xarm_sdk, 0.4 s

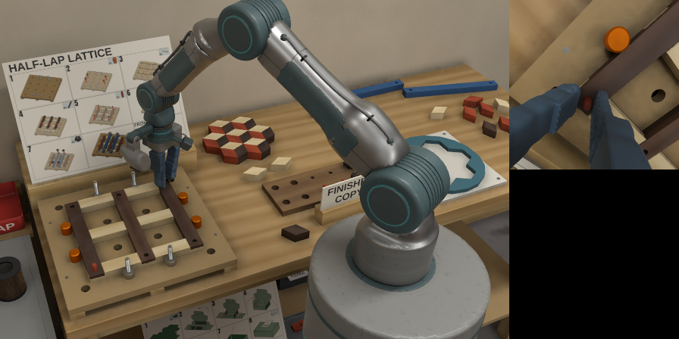R 591 295 67, -2 4 -100, -51 86 5, 18. Base. Camera -657 631 1077, 72 -34 -60, -41 -91 2
arm.set_servo_cartesian([591.2, 294.7, 66.8, 177.4, 0.1, -149.3])
arm.set_gripper_position(169)
base.move(0.0, 0.0, 0.0)

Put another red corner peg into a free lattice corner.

arm.set_servo_cartesian([591.1, 294.8, 76.3, 177.4, 0.1, -149.3])
